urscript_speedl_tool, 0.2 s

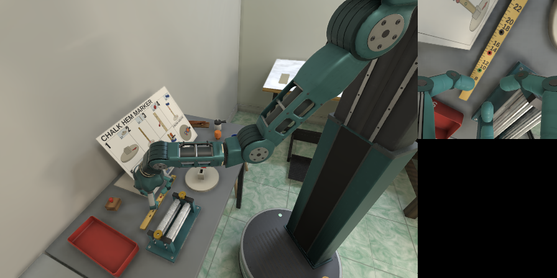R -220 617 431, 0 100 0, 94 0 -33, 41, tips 0 -29 136, 25 14 136, -25 14 136. Base. Camera 1462, -3 63 77, 100 5 0

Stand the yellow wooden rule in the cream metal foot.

speedl(in_tool([-0.035, -0.017, 0.063, 0.00, 0.00, 0.00]), a=5)
rq_move(182)
set_thumb([0.000, 0.000, 0.000])
set_index([0.000, 0.000, 0.000])
set_middle([0.000, 0.000, 0.000])
set_base([0.000, 0.000, 0.00])
